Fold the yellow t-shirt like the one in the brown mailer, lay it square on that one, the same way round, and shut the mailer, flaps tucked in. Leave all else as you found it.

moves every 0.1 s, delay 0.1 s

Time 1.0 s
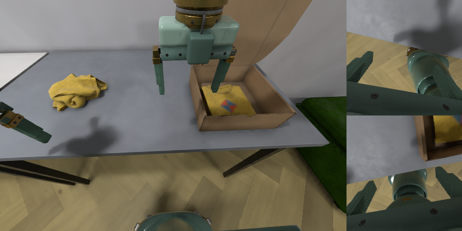C553 R510543302500600500600500505110e581495293 L410563280500600499600500506110e380485218 E497552

hold
R500499499 E493490
E475465
L500499499 E451432
E430402
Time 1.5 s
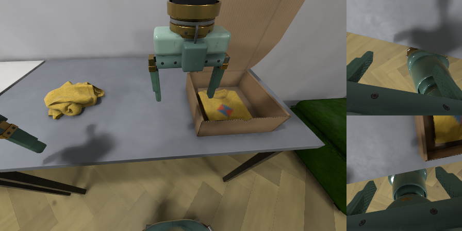C546 R504545301500600500599500514110e575498297 L407565271500600499599500514110e382487207 E492546

E419386
E421390
E438413
E462447
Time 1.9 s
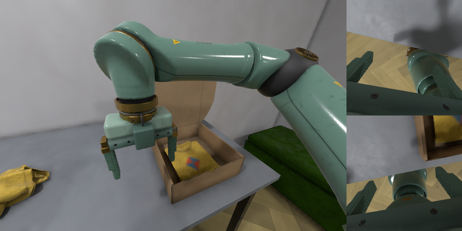C520 R481555295500600500590500544110e550508314 L399575235500600499590500545110e395497166 E474520

hold
hold
hold
hold
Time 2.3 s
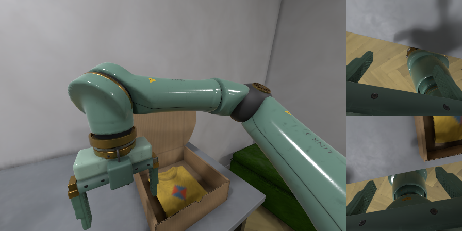C515 R477557293500600500587500550110e544510317 L398577228500600499587500550110e399499159 E470515

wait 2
E504501
E520506
E549515
E583526
E614535
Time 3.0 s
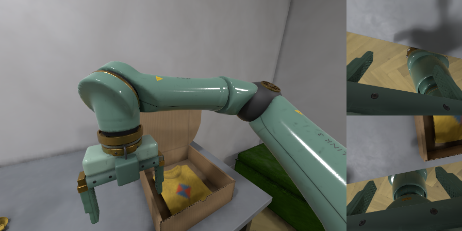C517 R484556295500600500592500540110e554509311 L399576239500600499591500540110e393499171 E476517

E636542
E647545
E646545
E632541
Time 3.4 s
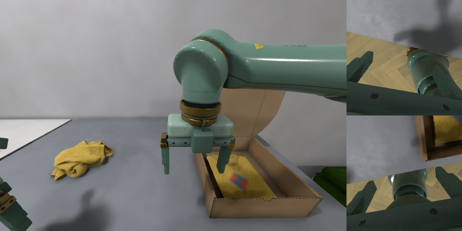C527 R523552294500600500599500486110e591505271 L422572292500600499599500486110e380495237 E508527

E605533
E570522
hold
hold
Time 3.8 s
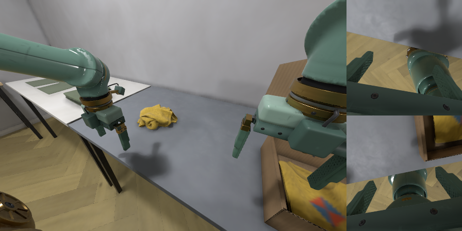C535 R550549278500600500583500444110e601502228 L458569320500600499583500444110e396491289 E534535

hold
hold
hold
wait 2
B500503500
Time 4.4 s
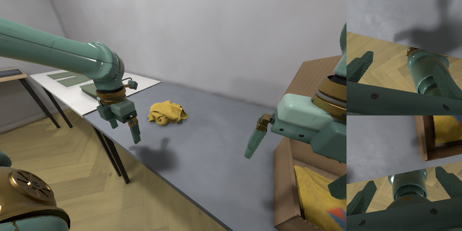C535 R551549277500600500582500443110e601502226 L459569321499600499582500443110e398491291 E535535

B501510500
R499500500 B503519500
B504529500
B506538499
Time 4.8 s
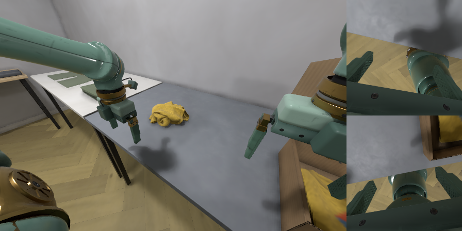C535 R551549277499600500582501443110e603502225 L459569321499600500582500443110e399491290 E535535

L499500500 B507546499
B507553499
B508559499
B509562500
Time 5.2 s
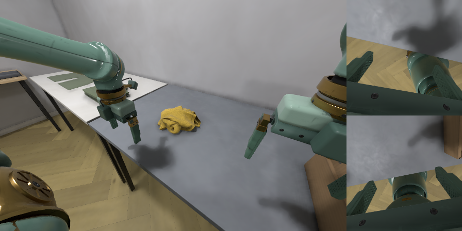C535 R551549277500600500582500443110e604502224 L459569321499600500582500443110e400491289 E535535

B509565500
B509566499
B510566499
B509564499
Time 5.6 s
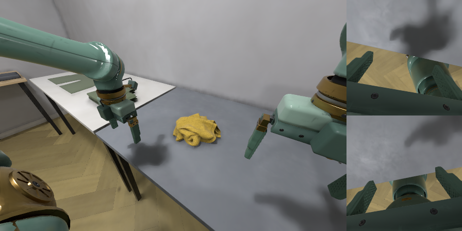C535 R551549277500600500582500443110e602502226 L460569321500600499582500443110e398491291 E535535

B508560499
B508555499
B507548500
B506541500
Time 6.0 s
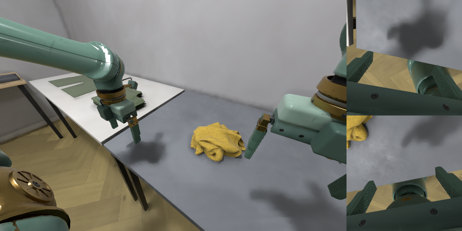C535 R551549277500600500582500443110e602502226 L460569321500600499582500443110e398491291 E535535

B504532500
B503522500
B502512500
hold
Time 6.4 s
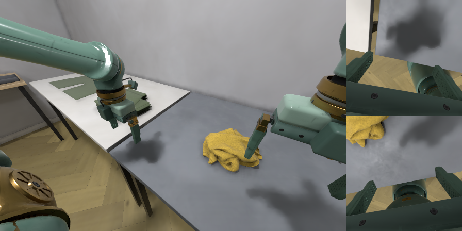C535 R551549277500600500582500443110e602502226 L460569321500600499582500443110e398491291 E535535

hold
hold
hold
hold
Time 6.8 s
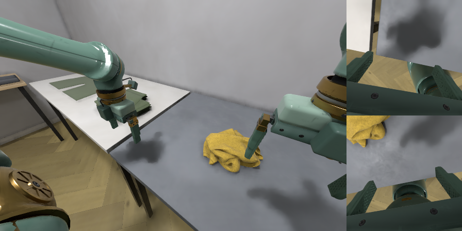C535 R551549277500600500582500443110e601502226 L460569321500600499582500443110e398491291 E535535

hold
E498500
E482505
E452513
E419523
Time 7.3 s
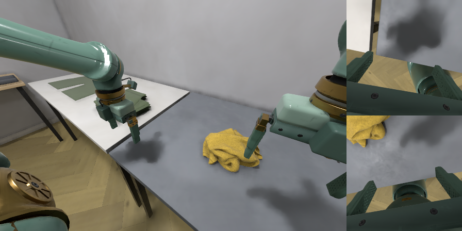C536 R548549281500600500585500448110e601501233 L454569318500600499585500448110e394491285 E531536

E395530
E390532
E405527
E437518
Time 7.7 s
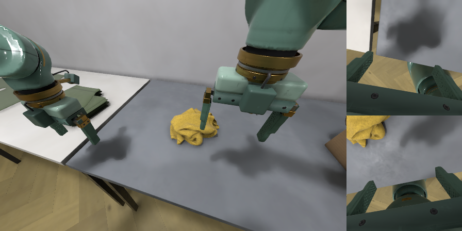C542 R525546296500600500599500484110e592499271 L423566296500600499599500484110e380488242 E509542

hold
hold
hold
hold
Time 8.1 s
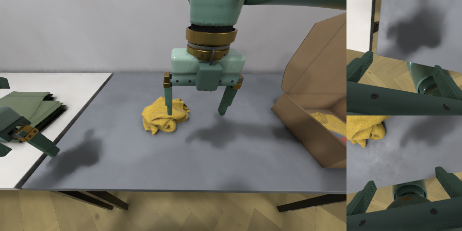C545 R514545300500600500600500500110e584498286 L413565283500600499600500500110e380487223 E500545

hold
hold
R503501510 L513495509
R505502520 L527490519e512488529
R507502526 L535488524e512492537
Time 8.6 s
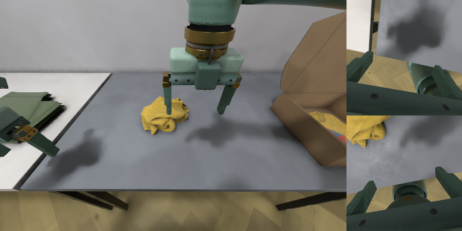C545 R515546304500600500600500500110e584498287 L418563287500600499600500500110e383485229 E500545

R506502526 L534489523e509497536
R505501525 L534489522e510498535
R505502525 L534488523e512499535
R506503526 L535488523e514500534
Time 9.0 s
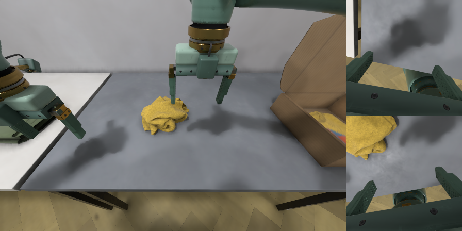C545 R517546313500600499600500500110e583499288 L431559295499600499600501500110e388483244 E500545

R506502526 L534488523e515502534
R506502525501500499500 L534488523501500499500e516503533
R506502525 L534488523e518504532
R506502525 L534488523e519505532
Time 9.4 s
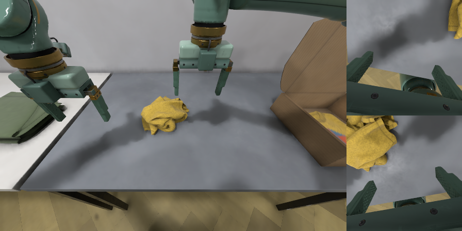C545 R519547324500600500600500500110e580500289 L445554305499600499600501500110e395483258 E500545

R505501525 L534488523e520507531
R505501525 L534488522e518514534
R505502523 L532490521e511529540
R504501515501499500500 L520493514e504526529
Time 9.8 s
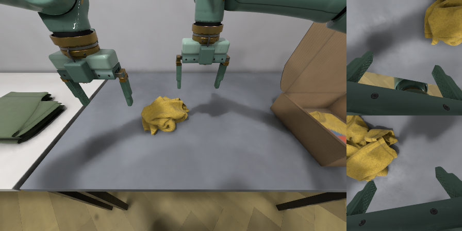C545 R521548335500600500600500500110e576502291 L459549315499600500600501500110e403489273 E500545

hold
hold
L500499499
hold
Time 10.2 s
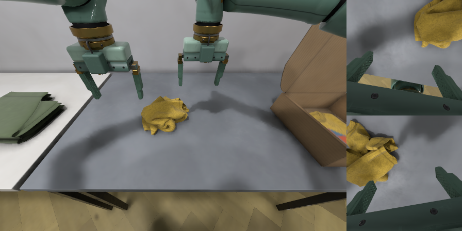C545 R522548338500600500600500501110e576502291 L462548317500600500600500500110e403493276 E500545

hold
R500497499 L500497499
R499490498e497490496 L500491498e499494498
R499482497e495481492 L500483497501500500500e499489497
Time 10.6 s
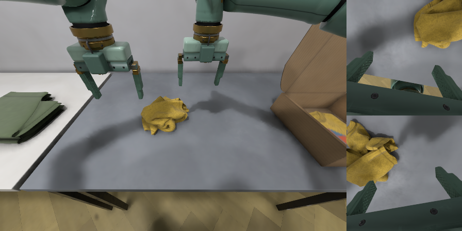C545 R522548338500600500600500501110e576501290 L462548317500600500600500500110e403492275 E500545

R500475497501500500500e493475490 L500475497e500486497
R501472498e492474490 L500472497e500488498
R500472500e491474490 L501472499e501490500
R500476500e492477492 L500475500e500492501
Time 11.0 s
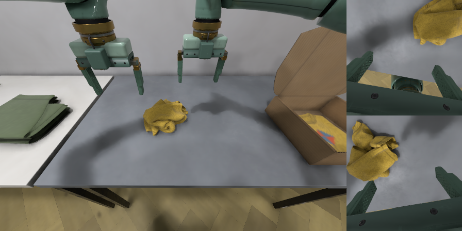C545 R522546343500600501600500501110e572500292 L462546322500600501600500500110e403497280 E500545

R500477499e492478492 L500477499e500496503
R500480499e493480493 L500480499e500502505
R500481500e493482494 L500481499e500509508
R500480500e493480493 L499478498501500499500e499502504
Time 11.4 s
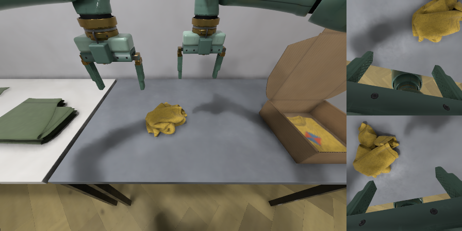C545 R522546347500600501600500501110e569499293 L462546326500600501600500500110e404505287 E500545

R500473497501501500500e494474490 L499471495503500499500e499487495
R500468493503500500500e497471488 L500467492503500500500e500476491
R501471492e500475490 L501472492503500500500e501477491
R501482495e501482494 L501484496e500484494
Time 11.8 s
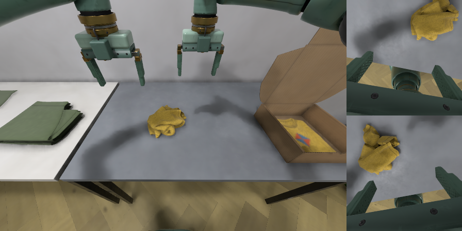C545 R522544350500600503600500501110e567499294 L462544329500600505600500500110e403508289 E500545

L500494499e500493498
hold
R500501500
R500498500501500500500
